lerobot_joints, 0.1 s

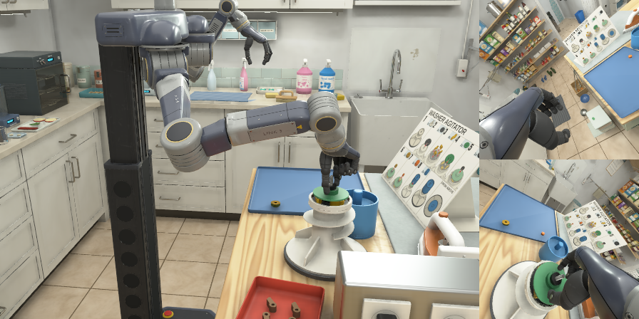R joints 63 67 -67 72 92 -83 -59, 519 -335 207, 0 0 -100, 48 88 0, 28, tips 15 17 124, 15 76 125, 6 43 71, -10 41 62, -21 40 56. L joints 104 74 -34 116 94 -110 5, 281 421 406, 0 0 -100, -100 0 0, 40, tips 15 -19 124, 21 -74 125, 4 -75 125, -12 -75 122, -27 -77 109. Torso joints 745. Base. Camera 399 -1359 635, -10 94 -34, 99 10 0
{"right_j1.pos": 63.4, "right_j2.pos": 66.6, "right_j3.pos": -67.1, "right_j4.pos": 72.1, "right_j5.pos": 91.9, "right_j6.pos": -83.5, "right_j7.pos": -59.2, "right_grip.pos": 29, "right_thumb_x.pos": 15.3, "right_thumb_y.pos": 17.0, "right_thumb_z.pos": 124.2, "right_index_x.pos": 15.0, "right_index_y.pos": 76.2, "right_index_z.pos": 125.2, "right_middle_x.pos": 6.5, "right_middle_y.pos": 43.3, "right_middle_z.pos": 71.1, "right_ring_x.pos": -9.7, "right_ring_y.pos": 40.6, "right_ring_z.pos": 62.4, "right_little_x.pos": -21.5, "right_little_y.pos": 39.7, "right_little_z.pos": 56.1, "left_j1.pos": 103.7, "left_j2.pos": 73.5, "left_j3.pos": -34.5, "left_j4.pos": 116.3, "left_j5.pos": 94.1, "left_j6.pos": -109.6, "left_j7.pos": 5.4, "left_grip.pos": 42, "left_thumb_x.pos": 15.2, "left_thumb_y.pos": -19.5, "left_thumb_z.pos": 123.9, "left_index_x.pos": 21.0, "left_index_y.pos": -74.2, "left_index_z.pos": 125.1, "left_middle_x.pos": 4.1, "left_middle_y.pos": -74.6, "left_middle_z.pos": 125.2, "left_ring_x.pos": -12.4, "left_ring_y.pos": -74.9, "left_ring_z.pos": 121.7, "left_little_x.pos": -27.4, "left_little_y.pos": -77.3, "left_little_z.pos": 109.5, "t1.pos": 745.3, "forward.pos": 0.0, "left.pos": 0.0, "turn_left.pos": 0.0}

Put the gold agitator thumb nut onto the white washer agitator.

{"right_j1.pos": 63.1, "right_j2.pos": 69.0, "right_j3.pos": -65.2, "right_j4.pos": 72.9, "right_j5.pos": 93.1, "right_j6.pos": -85.8, "right_j7.pos": -57.1, "right_grip.pos": 29, "right_thumb_x.pos": 15.4, "right_thumb_y.pos": 16.8, "right_thumb_z.pos": 124.2, "right_index_x.pos": 15.0, "right_index_y.pos": 76.2, "right_index_z.pos": 125.2, "right_middle_x.pos": 6.5, "right_middle_y.pos": 43.1, "right_middle_z.pos": 73.9, "right_ring_x.pos": -9.7, "right_ring_y.pos": 40.6, "right_ring_z.pos": 64.4, "right_little_x.pos": -21.8, "right_little_y.pos": 40.5, "right_little_z.pos": 57.2, "left_j1.pos": 103.7, "left_j2.pos": 73.5, "left_j3.pos": -34.4, "left_j4.pos": 116.3, "left_j5.pos": 94.1, "left_j6.pos": -109.6, "left_j7.pos": 5.3, "left_grip.pos": 42, "left_thumb_x.pos": 15.3, "left_thumb_y.pos": -19.2, "left_thumb_z.pos": 124.0, "left_index_x.pos": 21.0, "left_index_y.pos": -73.4, "left_index_z.pos": 125.4, "left_middle_x.pos": 4.1, "left_middle_y.pos": -75.2, "left_middle_z.pos": 124.9, "left_ring_x.pos": -12.4, "left_ring_y.pos": -74.7, "left_ring_z.pos": 121.7, "left_little_x.pos": -27.2, "left_little_y.pos": -77.7, "left_little_z.pos": 109.4, "t1.pos": 745.3, "forward.pos": -0.1, "left.pos": -0.1, "turn_left.pos": 0.0}
